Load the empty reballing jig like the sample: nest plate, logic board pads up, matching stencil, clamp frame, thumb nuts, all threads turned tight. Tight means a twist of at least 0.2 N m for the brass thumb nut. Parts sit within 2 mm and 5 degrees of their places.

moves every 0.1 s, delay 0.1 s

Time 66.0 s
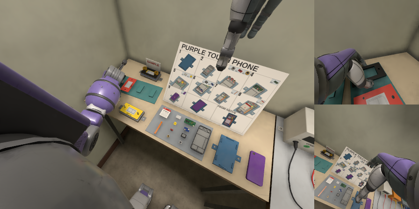C556 R537535310500600500549500587096t515488623i521606624m504606625r487607622e595496263 L443644394518588543592500461031t515485624i515423625m507456570r490459562e445597289 E530556

L500482500t501481497i502518497m500500497
L500482500t501485498i501515498m500500497r500499497
L500486500t501487498i501513498m500500497r500499497
L500493500t501488499i501511499m500500497
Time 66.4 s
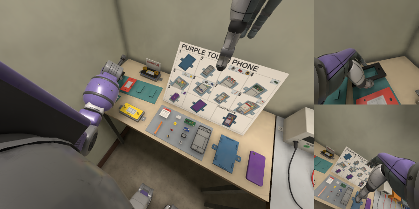C556 R537535310500600500549500587096t515488623i521606624m504606625r487607622e595496263 L443637394518588543592500461032t515486624i515422625m507456566r490459559e444597289 E530556

Lr500499498
Lt501486498i501514498m500499498
Lt501485498i501515498r500499499
L501499499501502500500
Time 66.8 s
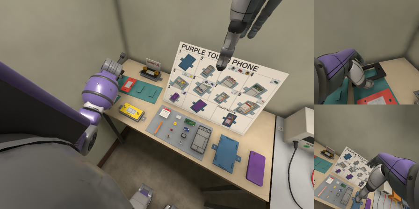C556 R537535310500600500549500587096t515488623i521606624m504606625r487607622e595496263 L443635394518588543592500461032t515485624i515422626m507455563r490457556e444597289 E530556

L503496493501507500500t501485498i502516497
L506494485500514500500
L511494476500522500500e469499474
L514495469500528500500t501484498e459494469
